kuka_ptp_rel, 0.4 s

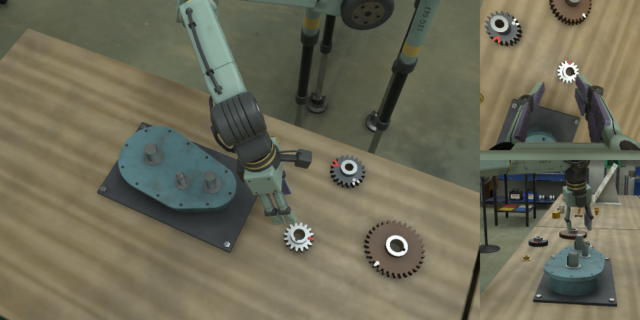R joints 67 108 -83 106 123 -75 110, 702 -4 102, 6 35 -93, 94 29 17, 55. Torso joints 599. Camera 1023 90 939, -40 -22 -89, -39 92 -6

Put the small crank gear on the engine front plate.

PTP_REL {A1 -6.29, A2 -1.44, A3 -3.77, A4 -2.61, A5 -1.14, A6 4.11, A7 24.51}
SET_torso({t1 0.8})
